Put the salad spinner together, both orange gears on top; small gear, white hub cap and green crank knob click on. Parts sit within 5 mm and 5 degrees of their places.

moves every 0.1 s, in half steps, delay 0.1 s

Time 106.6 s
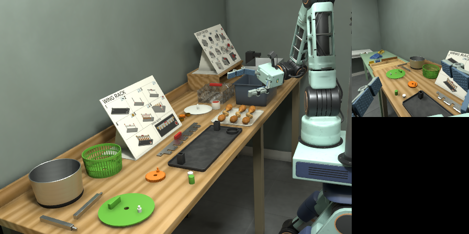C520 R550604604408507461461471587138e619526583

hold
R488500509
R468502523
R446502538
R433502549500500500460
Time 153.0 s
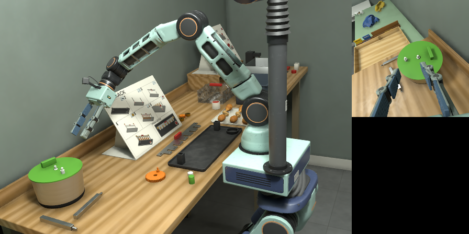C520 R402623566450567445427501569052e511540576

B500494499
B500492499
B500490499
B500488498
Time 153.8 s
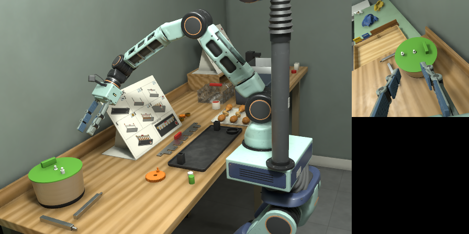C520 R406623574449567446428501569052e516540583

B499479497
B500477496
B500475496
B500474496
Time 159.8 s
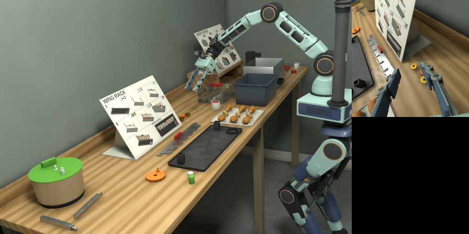C520 R506644738444569454437501578052e609557730

R469586521503498499500
R475570516503500499500
R482550511
R492524507502500501500
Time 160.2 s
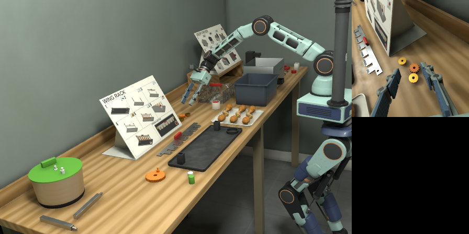C520 R500660742446570453435501576052e603568734

hold
hold
hold
R486514485
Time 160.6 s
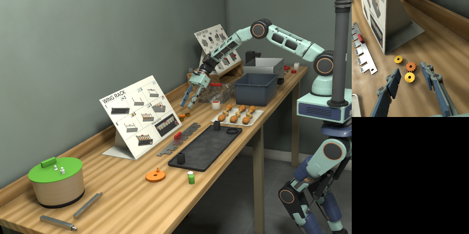C520 R499663742446570454435500576052e602571735

R471528474
R469536470
R477534480
R485532487
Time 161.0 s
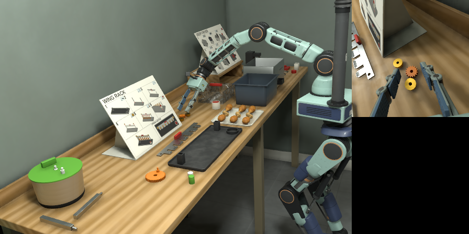C520 R494668738446570454435500576052e599575734

R491528492
R496516495
hold
hold
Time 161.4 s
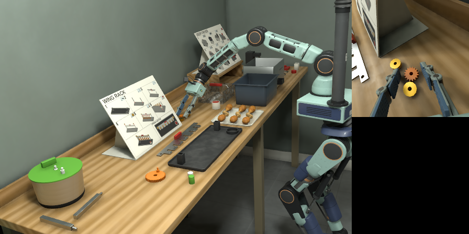C520 R492674736446570454435500576052e596580734

hold
R499500502500500500460
R499500502500500500460
R502500501500500500460
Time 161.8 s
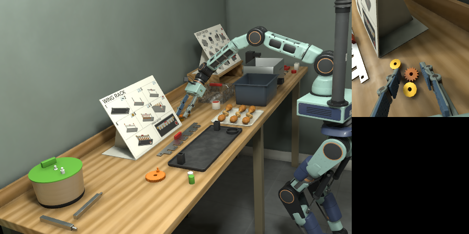C520 R492674736445570454435500576045e596580734

R502500501500500500460
R500500500
hold
R498498499
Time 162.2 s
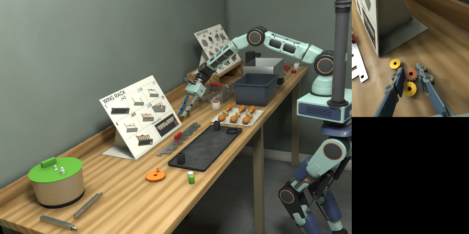C520 R492674736445570454435500576029e597580734

R498480499
R497464498
R498462499500502500500
R500468500500504500500
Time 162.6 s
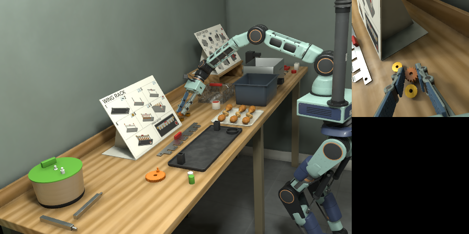C520 R491669736445570454435500576029e597577733

R505452503500512500500
R510432503500520500500
R515412506501528498500
R521408508501532498500e544410452
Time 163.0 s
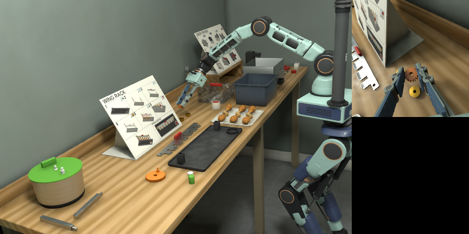C520 R493657736440570461445500584029e601567730

R527406506500532500500e552414447
R530408508500532500500
R534410508501532498500
R539416504501530498500
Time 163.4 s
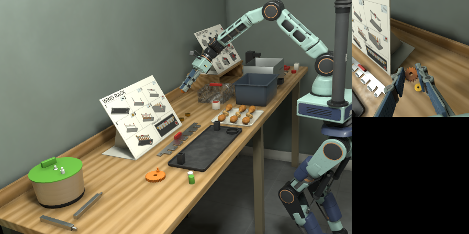C520 R499636738432570477468500595029e613548719

R536432502500526500500
R529454503500518500500
R513478501499508497500
R502494501
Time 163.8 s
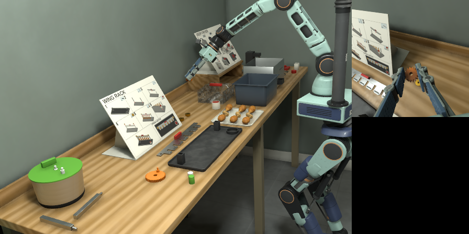C520 R506622739429570489485500599029e625536710

R497502501500500500500
hold
hold
hold
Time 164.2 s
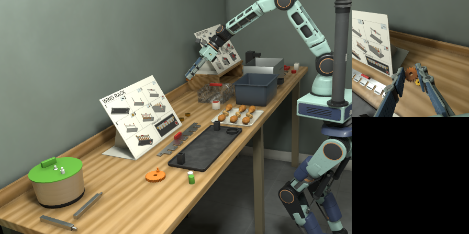C520 R506622739429570489485500599029e625536709

B500501500
B499503500
B499504500
B498506500
B498508500
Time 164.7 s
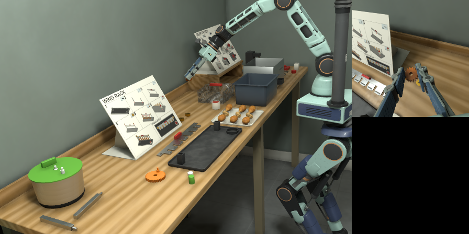C520 R505622738429570489485500599029e625536708

B497510500
B496511500
B496513500
B496515500
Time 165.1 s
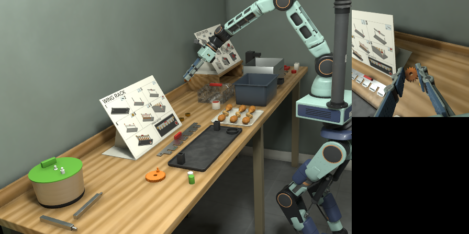C520 R503622733429570489485500599029e623536704

B495517500
B494518500
B494520500
B494521500
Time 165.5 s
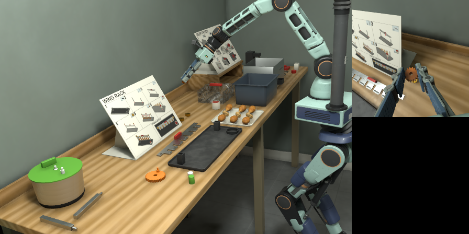C520 R500622726429570489485500599029e620536698

R500500500 B493523500
B493524500
B493526500
B492527500
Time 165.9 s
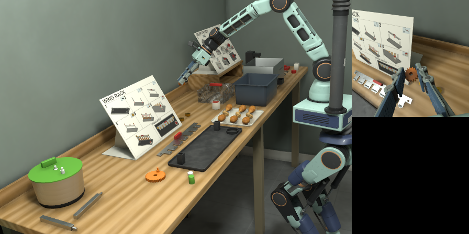C520 R495622717429570489485500599029e615536689

B491528501
B491529501
B491531500
B491532500
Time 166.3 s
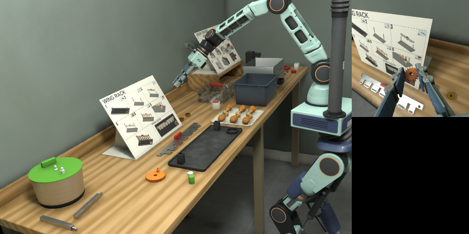C520 R489622705429570489485500599029e609536677

B490533500
B490534500
B490534500
B489535500
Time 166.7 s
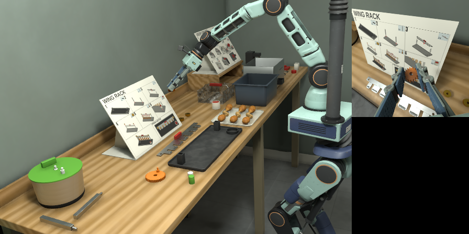C520 R482622691429570489485500599029e602536663

B489536500
B489537500
B489538500
B489539500
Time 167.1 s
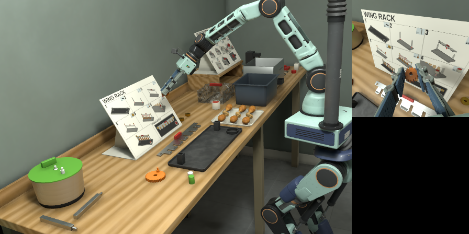C520 R475622676429570489485500599029e595536648

B488539500
B488539500
B488540500
B488541501
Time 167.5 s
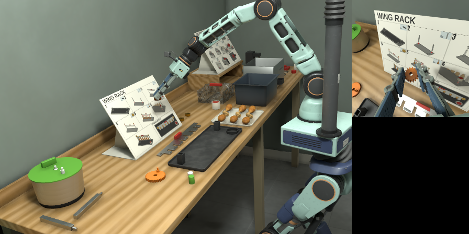C520 R467622660429570489485500599029e587536632

B488541501
B488540500
B488540500
B488540500
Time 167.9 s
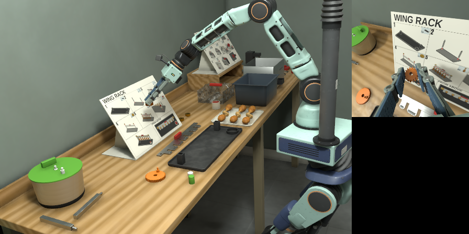C520 R458622643429570489485500599029e578536615

B488540500
B488540500
B488540500
B488539500
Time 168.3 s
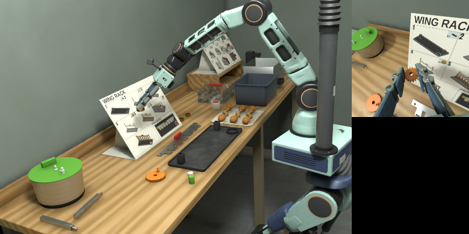C520 R450622626429570489484500599029e570536599

B489539500
B489539500
B489538500
B489537500
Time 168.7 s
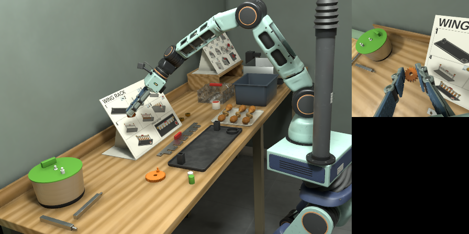C520 R442622610429570489484500599029e562536583

B489536500
B489536501
B489535501
B490534500
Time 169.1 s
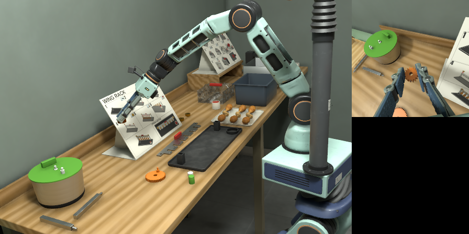C520 R434622595429570489484500599029e555536568

B490533500
B491532500
B491530500
B491529500
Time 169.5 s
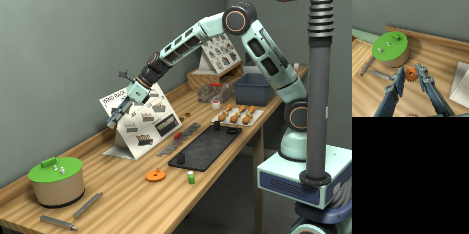C520 R427622580429570489484500599029e546536551

B491528500
B492527500
B493526500
B493524500
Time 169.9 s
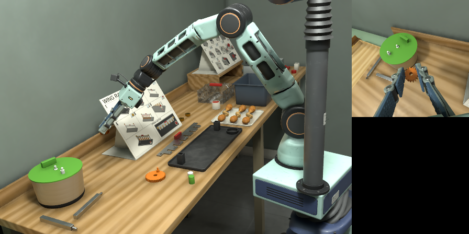C520 R421622569429570489484500599029e541536540

B493523500
B494521500
B494520500
B494518500
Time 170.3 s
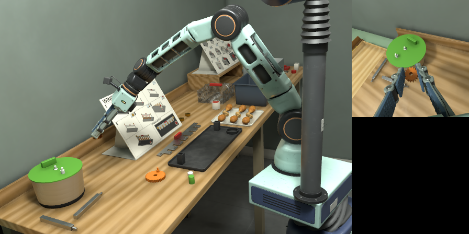C520 R417622561429570489484500599029e537536533

B495516500
B496514500
B496513500
B497512500
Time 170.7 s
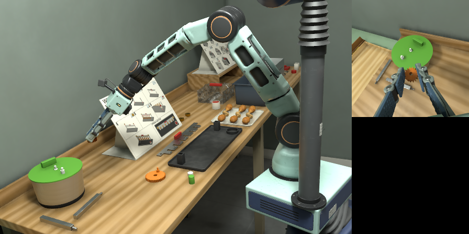C520 R414622554429570489484500599029e534536526

B497510500
B498508500
B498506500
B499504500
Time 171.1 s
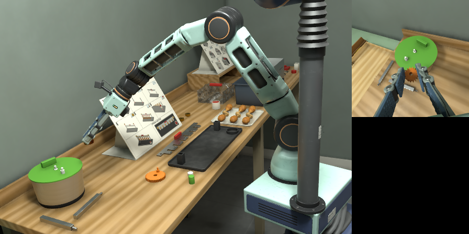C520 R412622550429570489484500599029e531536521

B499502500
hold
hold
hold
R492506502
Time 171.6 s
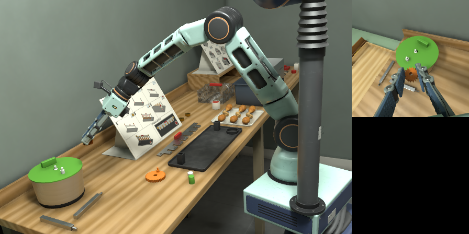C520 R412622550429570489484500599029e531536521

R483510502
R479512504500498500500
R482512503
R482512503
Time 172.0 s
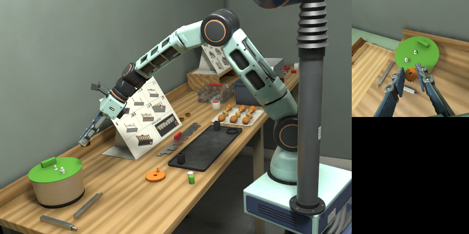C520 R409624550430570488484500599029e528538522

R480512502
R477514503
R469520505
R451532509500498500500
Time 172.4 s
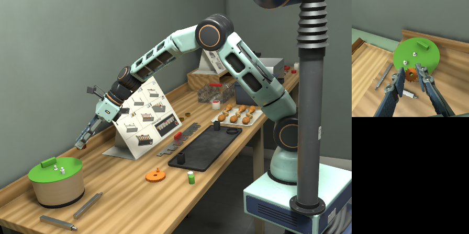C520 R405627551430570488483500599029e524541523

R438542511
R441542510
R455532506
R476516505
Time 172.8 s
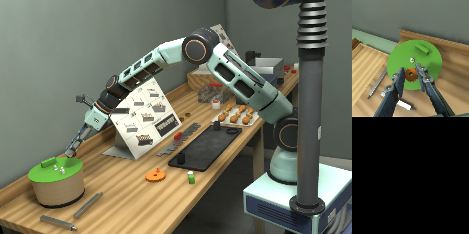C520 R393635553430571487482500598029e513551526

hold
hold
hold
R480506495498500508500
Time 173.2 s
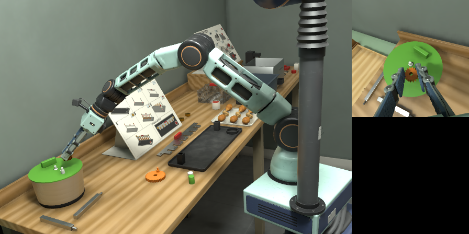C520 R390637553430570487482500598029e511554527

R459510490498500515500
R454514492497500517500
R460508493498500515500
R479504497
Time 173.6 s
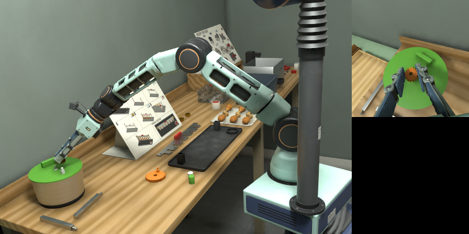C520 R383639552424564486482500598029e509558530

R494500499500500504500
R500498500499500502500
hold
hold
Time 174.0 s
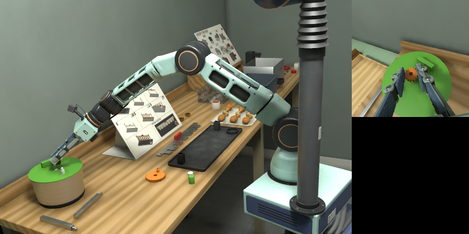C520 R380640551422560486482500598029e509560532

hold
hold
R498502499
R498506499
R498510499500500504500
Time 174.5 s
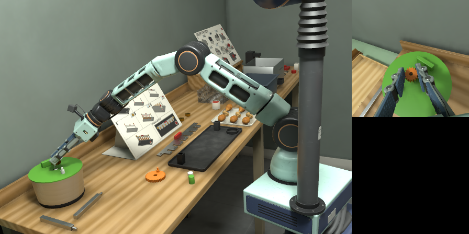C520 R380640551422561486482500598029e508560532

R497510501499500506500
R497508501500500504500
R496504500
R494502499
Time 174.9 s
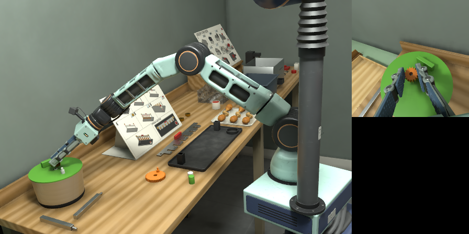C520 R379642551420558486482500598029e509561535

R494502499500500496500
R494504499502500489500
R496506500503500483500
R497508501504500481500
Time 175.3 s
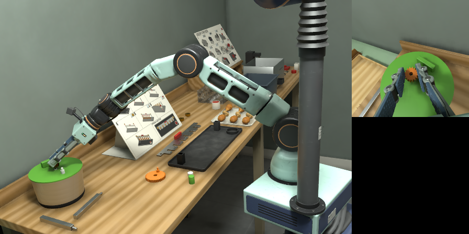C520 R378642551422561486482500598029e506562532

R500510500503500483500
R502510501502502489500
hold
hold
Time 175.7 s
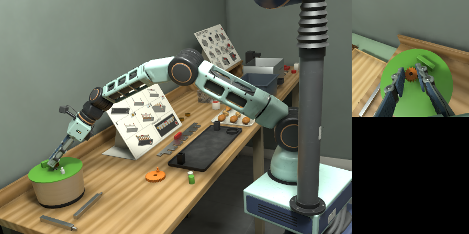C520 R377642551429570487482500598029e503565526

hold
R502512501
hold
R503512502
hold
R504512500
R501512498
hold
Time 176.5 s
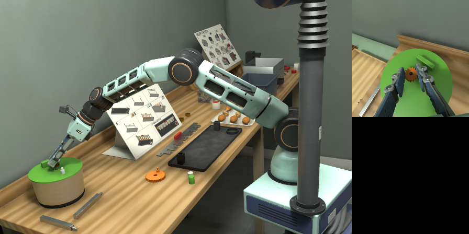C520 R378642551429569488483500598029e503565526

R497512501
hold
R502512501
R502512504
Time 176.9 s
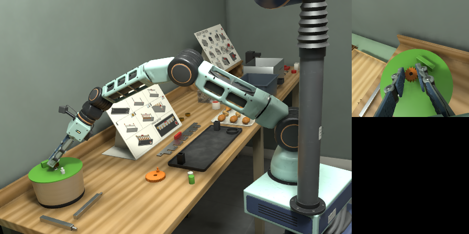C520 R377642551429570488483500598029e502565526

hold
R502512504
R504512505
R506512506
